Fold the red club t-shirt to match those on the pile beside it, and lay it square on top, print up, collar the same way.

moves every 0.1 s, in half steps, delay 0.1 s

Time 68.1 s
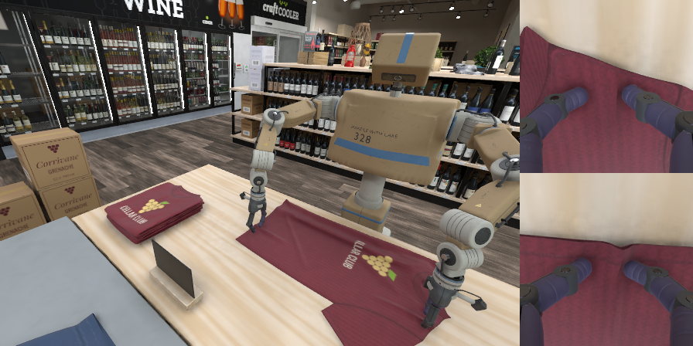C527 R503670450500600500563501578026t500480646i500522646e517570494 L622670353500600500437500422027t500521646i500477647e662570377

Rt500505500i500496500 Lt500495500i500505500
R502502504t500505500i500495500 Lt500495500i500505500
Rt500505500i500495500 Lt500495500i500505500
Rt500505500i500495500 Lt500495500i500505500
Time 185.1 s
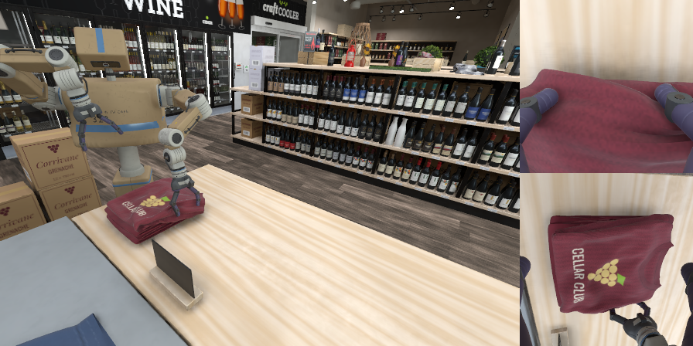C527 R345589483515597518561476576126t500426646i500574647e279518475 L429657463516598487437500422084t500550646i500450647e437560514

L502492496t500495500i500503500
L509490493t500487500i500511500
L513488491i500511500
L511488493i500512500
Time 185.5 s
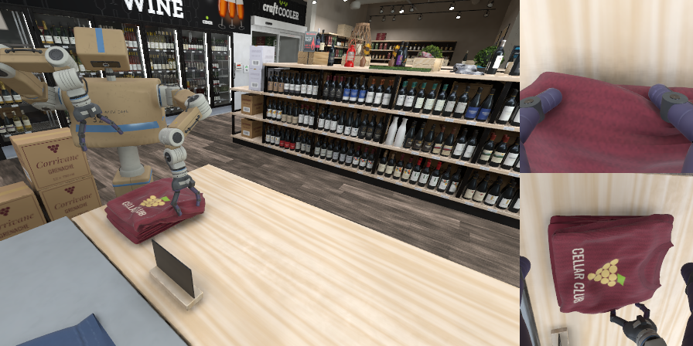C527 R345589483515597518561476576126t500426646i500574647e279518475 L430656462516598487437500422070t500542646i500456647e436560514

L511488493t500493500i500512500
L511488493500498500500t500497500i500503500
L508480497500492502500t500487497i500517496
L504472500500486504500t500495500i500505500
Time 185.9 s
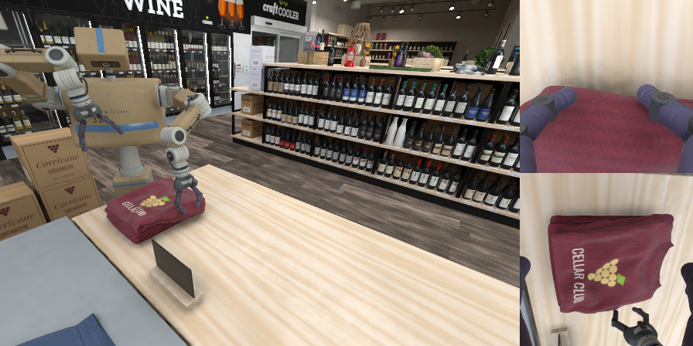C527 R345589483515597518561476576126t500426646i500574647e279518475 L433654460516598487438500421052t500534646i500466647e436559514

L502468504500482504500t500494499i500509499
L500466504500482504500t500485496i500521494
L502466504500484504500t500501501i500498501
L502466504500484504500
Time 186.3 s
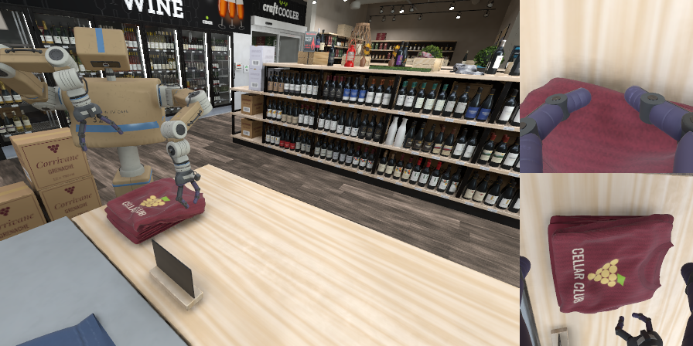C527 R345589483515597518561476576126t500426646i500574647e279518475 L434648460514598488449497414020t500520643i500484643e437556515

L502468504500482504500
L502468504500480504500
L499478510500476502500t500501500i500498500
L495486516500472502500
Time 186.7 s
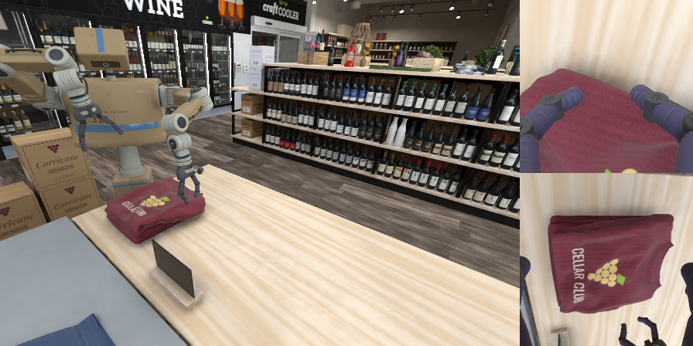C527 R345589483515597518561476576126t500426646i500574647e279518475 L435642461513599490462495408040t500529646i500472647e438553516

L494492520500470504500e498492500
L494492520500470504500e498488500
L497492518502470504500e502492502
L497492518502468504500e498492500
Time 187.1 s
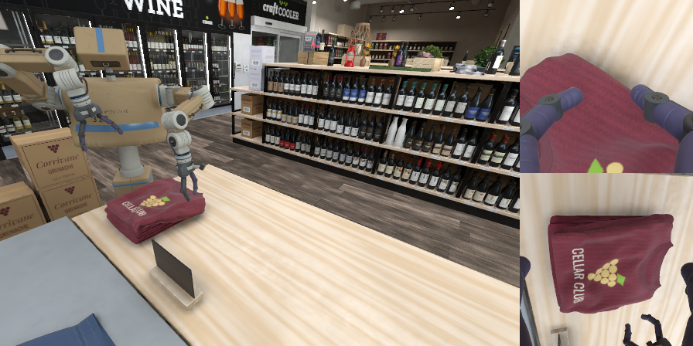C527 R345589483515597518561476576126t500426646i500574647e279518475 L434640465512599493486495401041t500529646i500472647e439551517

L494492520500468504500e500488502
L494490520500468504500
L494490520502470506500
L494492520502470506500
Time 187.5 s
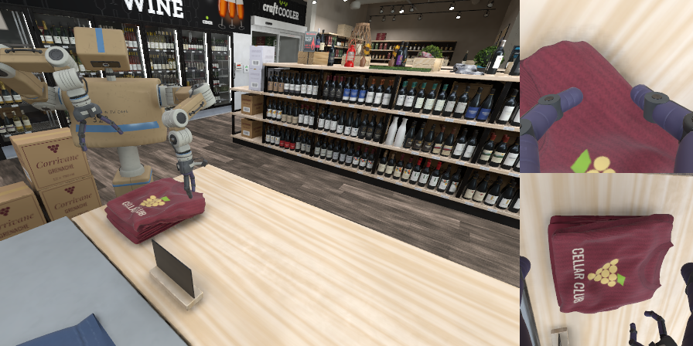C527 R345589483515597518561476576126t500426646i500574647e279518475 L434639468510599495507494400041t500529646i500472647e440549518

L494492520500468504500e500490502
L497492518500468504500
L495490518502470504500
L494492520502470504500e504494504
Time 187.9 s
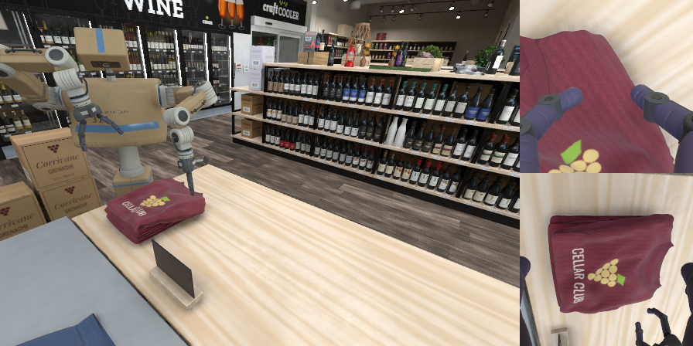C527 R345589483515597518561476576126t500426646i500574647e279518476 L433638471508600497531495405041t500529646i500472647e442547520

L496492520500470504500e505492506
L497490518500468504500e505494506
L495492518502468504500
L494492520502468506500
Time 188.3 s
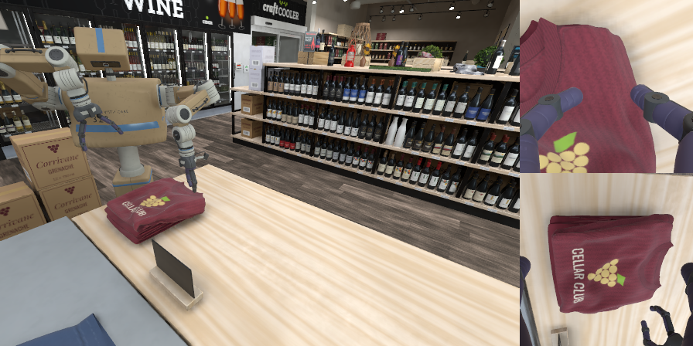C527 R345589483515597518561476576126t500426646i500574647e279518475 L433637475505600499553497415041t500529646i500472647e444546522

L494492520500470506500
L496492520500470504500e509496511
L497492518502470504500e503490506
L495492516502470504500e503492506
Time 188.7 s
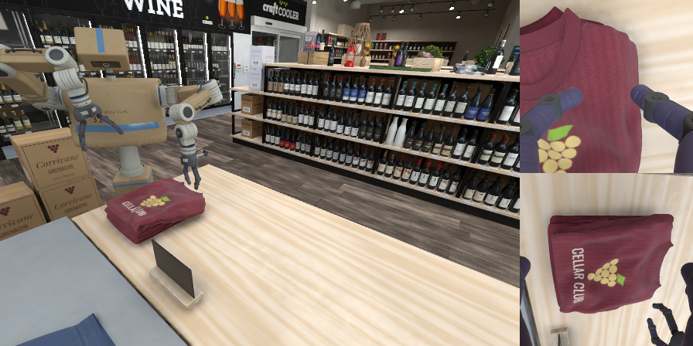C527 R345589483515597518561476576126t500426646i500574647e279518475 L432636479501600500573499432041t500529646i500472647e448545526

L495494512500482502500e504500504
hold
hold
hold
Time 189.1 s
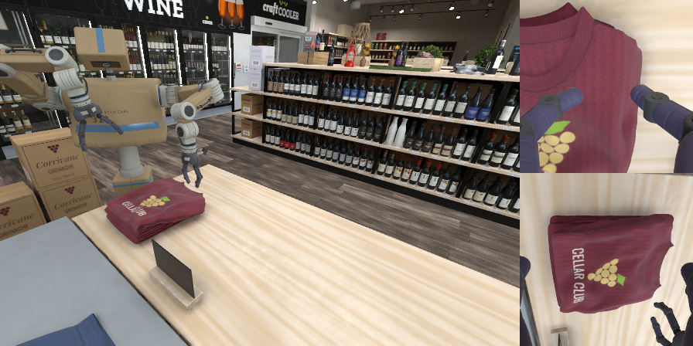C527 R345589483515597518561476576126t500426646i500574647e278518475 L432635480500600500578500438041t500529646i500472647e449545527

L494510505t500501500i500499500
L489524507
L489528507
L489528507i500499500
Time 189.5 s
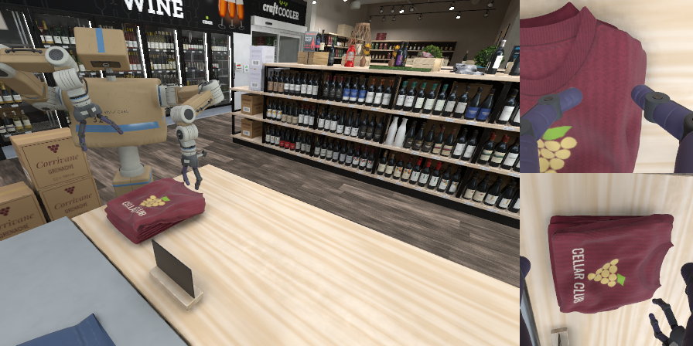C527 R345589483515597518561476576126t500426646i500574647e279518475 L431640481500600500578500438042t500530646i500471647e449547527

L487528507
L487528507500500500500
L489528507
L489526507
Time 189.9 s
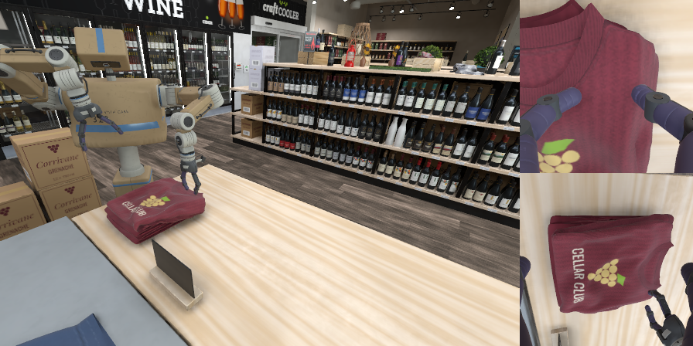C527 R345589483515597518561476576126t500426646i500574647e279518475 L429646482500600500578500438043t500530646i500470647e448550526

L494516505
hold
hold
hold
hold
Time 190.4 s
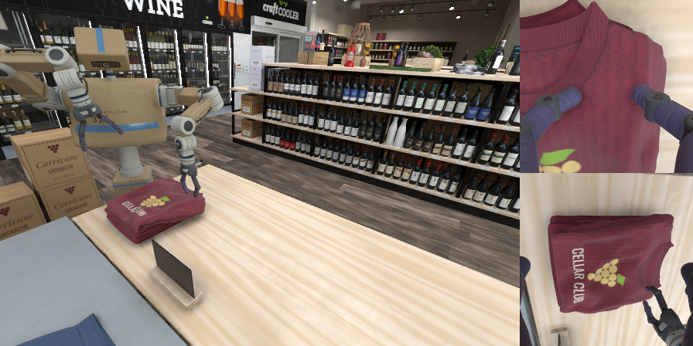C527 R345589483515597518561476576126t500426646i500574647e279518475 L428649483500600500578500438043t500530646i500470647e448553525

L496498502
L496500504
L498502504
L498502502
L498502502
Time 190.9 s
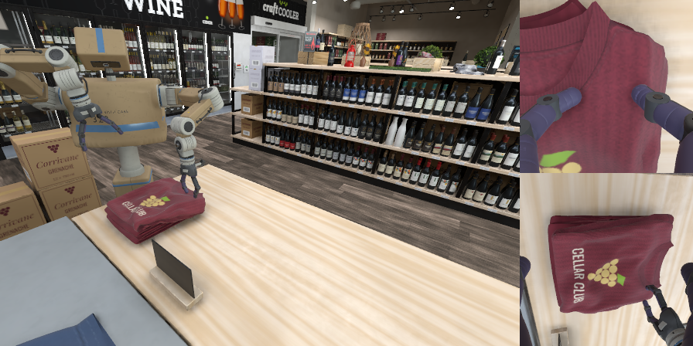C527 R345589483515597518561476576126t500426646i500574647e279518475 L428650483500600500578500438043t500530646i500470647e448553525

L498500502
L498500502
L498500502
L498500502
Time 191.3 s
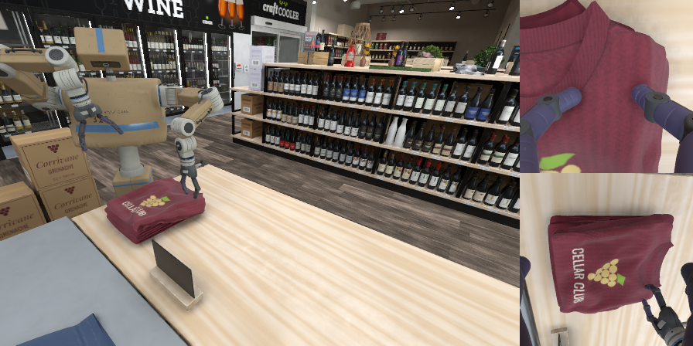C527 R345589483515597518561476576126t500426646i500574647e279518475 L428651483500600500578500438043t500530646i500470647e448554525

L498500502
L498500502
L498500502
L498502502
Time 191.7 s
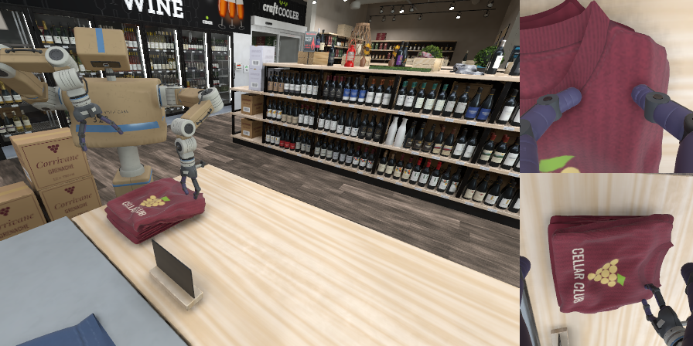C527 R345589483515597518561476576126t500426646i500574647e279518475 L428652483500600500578500438043t500530646i500470647e448554525

hold
L496502502
hold
L498500502
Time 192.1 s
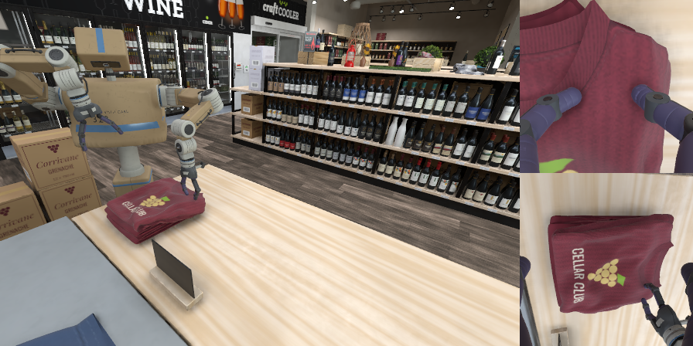C527 R345589483515597518561476576126t500426646i500574647e279518475 L428653483500600500578500438043t500530646i500470647e448555525

L498500502
hold
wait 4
L498498502
L498500502
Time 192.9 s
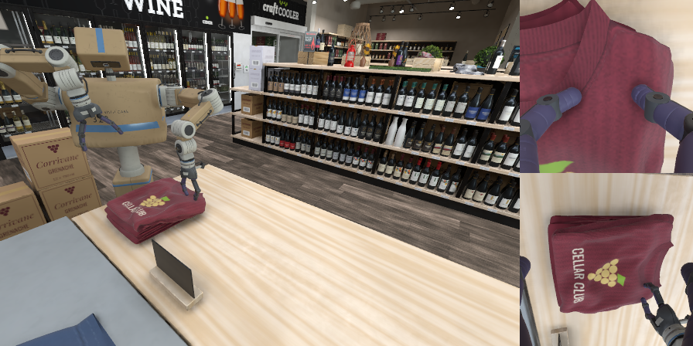C527 R345589483515597518561476576126t500426646i500574647e279518475 L428653483500600500578500438043t500530646i500470647e448555525

L498502502
hold
L498500502
L498500502
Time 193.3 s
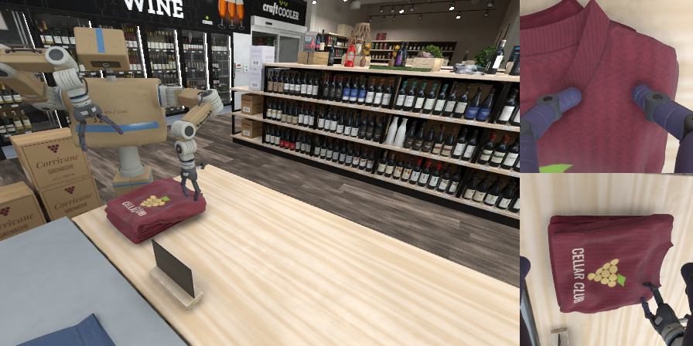C527 R345589483515597518561476576126t500426646i500574647e279518475 L428654483500600500578500438043t500530646i500470647e448556524

hold
hold
L498500502t500501500
hold
hold
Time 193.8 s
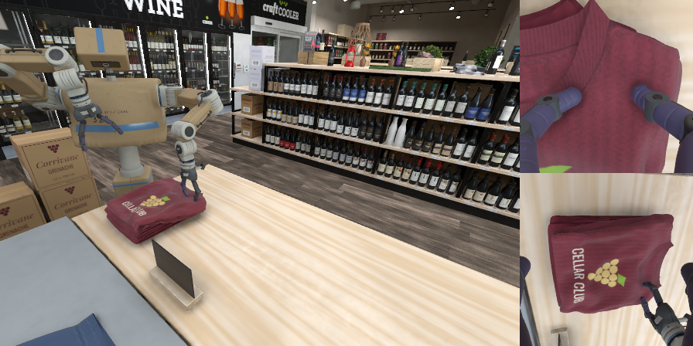C527 R345589483515597518561476576126t500426646i500574647e279518475 L428654483500600500578500438042t500530646i500471647e448556524

L498500504t500502500
hold
hold
L498500502i500499500
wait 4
L498488502t500505501i500496500
L498478504t500519500i500483500
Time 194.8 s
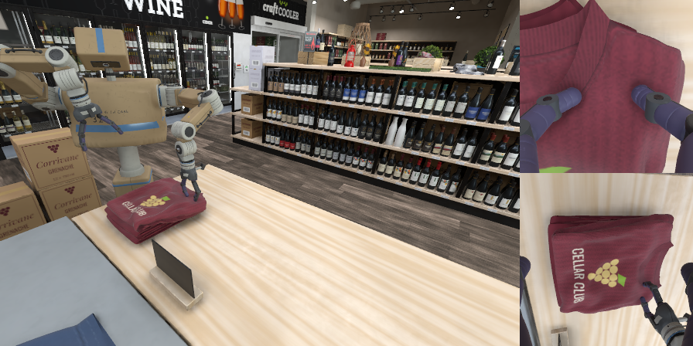C527 R345589483515597518561476576126t500426646i500574647e279518475 L428655483500600500578500438043t500530646i500470646e448556524

L498472502t500523500i500480500
L498470502t500512500i500487500
L498468502t500501500i500496500
L496470504
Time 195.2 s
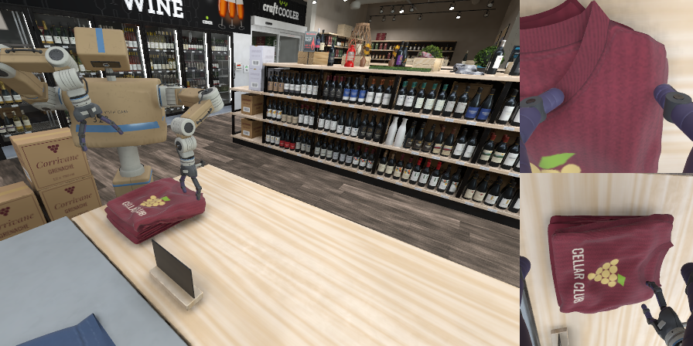C527 R345589483515597518561476576126t500426646i500574647e279518475 L428649483500600500578500438080t500550646i500453647e449553526

L487472511504496500500
L481476516506492500500
L478478518506488498500
L478478520506488498500
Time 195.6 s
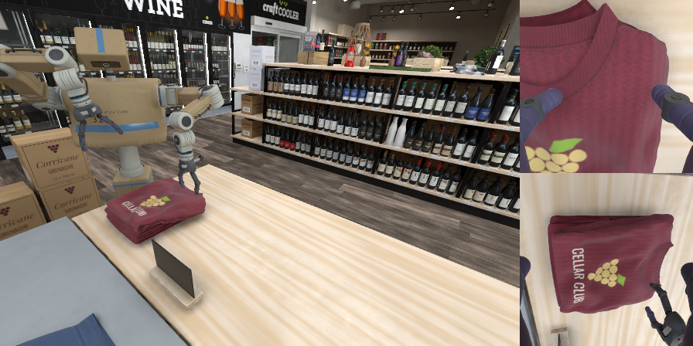C527 R345589483515597518561476576126t500426646i500574647e279518475 L426644485500600503581502441077t500547646i500453647e448550526

L478476522506490500500e489478493
L478476520508488501500e489472493
L478478520508488501500e489478493
L478478522506490498500
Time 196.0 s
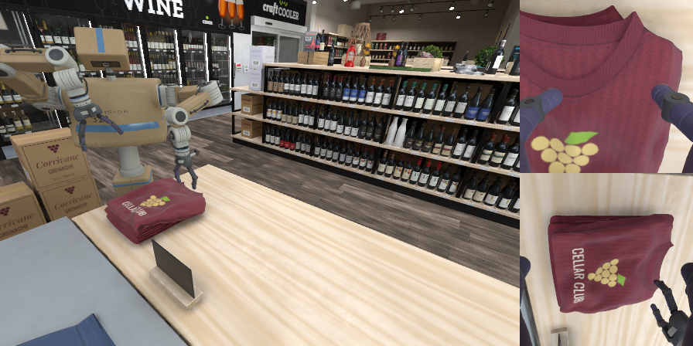C527 R345589483515597518561476576126t500426646i500574647e279518475 L422640489499600506585504448077t500547646i500454647e447546525

L478478520506490498500
L478478520508488501500e490480495
L478476520508488501500e488476495
L476478522506488500500
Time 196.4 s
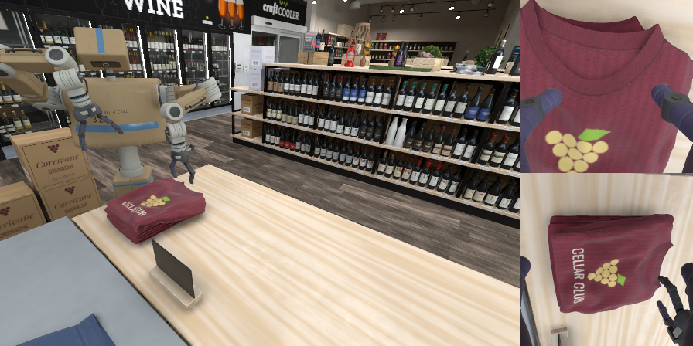C527 R345589483515597518561476576126t500426646i500574647e279518475 L418636493499599511589506455077t500547646i500454647e446542525

L474488526508488499500
L474496528508486497500
L472500528508486497500e485496487
L471500530508486497500e481488486
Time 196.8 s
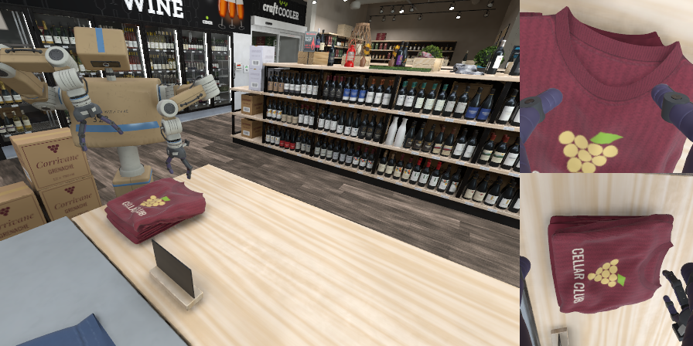C527 R345589483515597518561476576126t500426646i500574647e279518475 L412633499499599517594507466077t500547646i500454647e444540523

L469500532510484497500e483492487
L471498530510484497500
L471500530508486497500
L471500530508486497500
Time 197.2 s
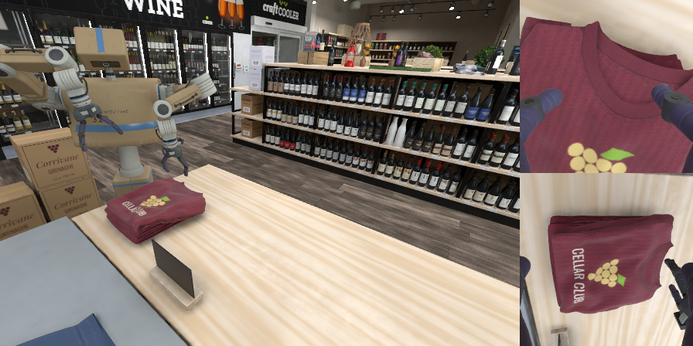C527 R345589483515597518561476576126t500426646i500574647e279518475 L407634505499597523597506476077t500547646i500454647e441539521

L471500530508486497500
L471500530508486497500
L471500530510484497500
L471500530510484499500
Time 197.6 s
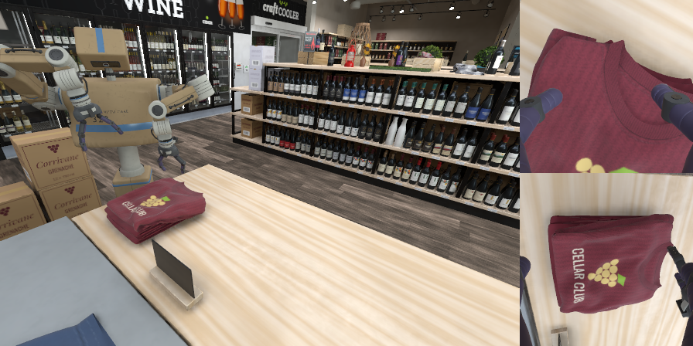C527 R345589483515597518561476576126t500426646i500574647e279518475 L401634511499596528599505486077t500547646i500454647e439541519

L472500528508486499500
L472500528508486497500
L471500530508486497500
L471500530508484497500
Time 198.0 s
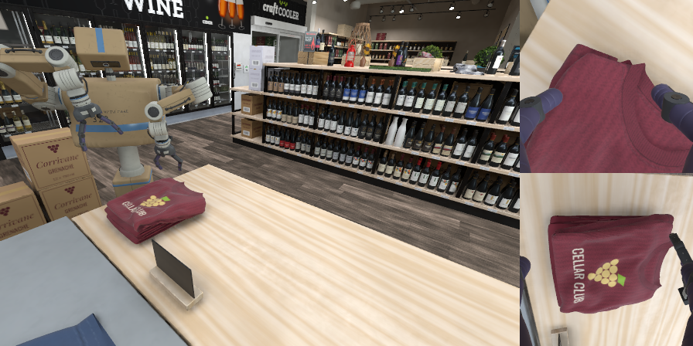C527 R345589483515597518561476576126t500426646i500574647e279518475 L395635517498594535600503498077t500547646i500454647e437543517

L473500530508484497500
L476500528508486497500
L482500519
L493498507502498500500
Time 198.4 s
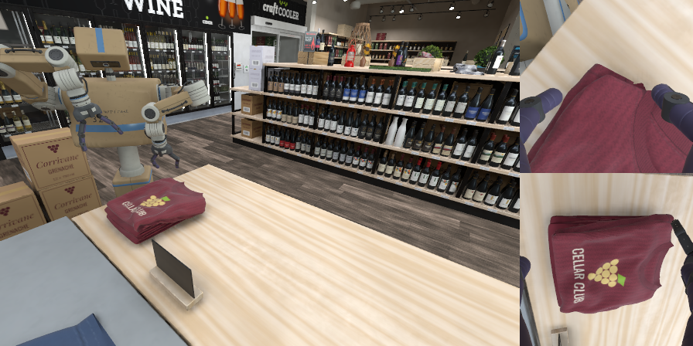C527 R345589483515597518561476576126t500426646i500574647e279518475 L389636523496591540599500510077t500547646i500454647e435546515

hold
hold
hold
hold
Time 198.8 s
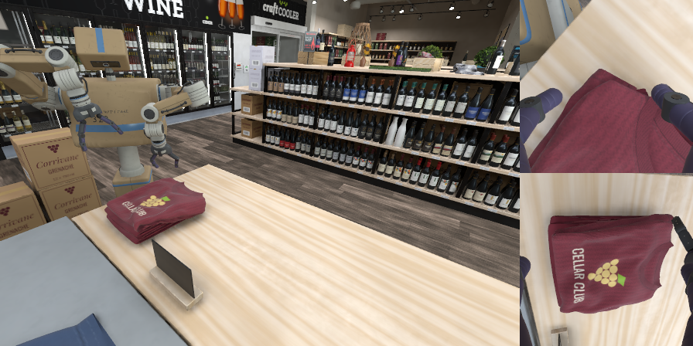C527 R345589483515597518561476576126t500426646i500574647e279518475 L389636524496591541599500511077t500547646i500454647e435546515

L497504494498488500500
L493510485498478500500
L493512483498474498500
L495512484498474498500e506504502
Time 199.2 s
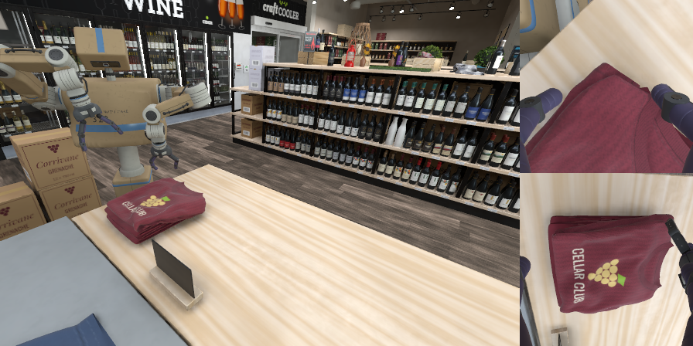C527 R345589483515597518561476576126t500426646i500574647e279518475 L388637521492592539598500521077t500547646i500454647e437548516

L493512483498474500500e508506505
L493512481496474500500e511514507
L495512484496474498500
L495510484496474498500
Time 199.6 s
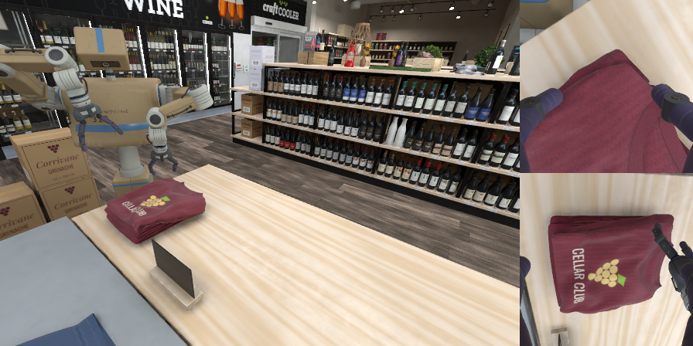C527 R345589483515597518561476576126t500426646i500574647e279518475 L387641517485592535591499542077t500547646i500454647e439551517

L493512483496474500500
L493512483498474500500
L493512483498474498500
L493512481496474498500
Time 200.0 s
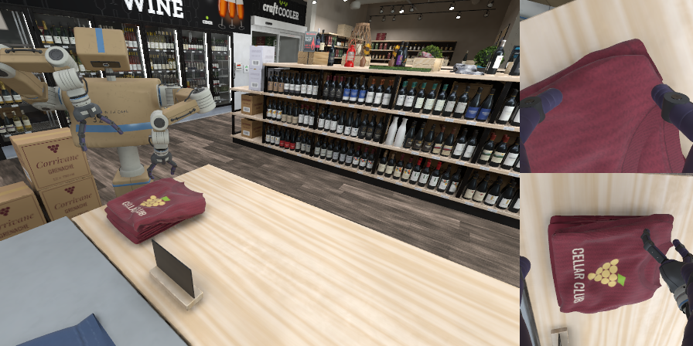C527 R345589483515597518561476576126t500426646i500574647e279518475 L386644512479593530581499559077t500547646i500454647e441554518

L493512483496474500500
L493512483496474500500
L493512483498474498500
L495510486498476498500
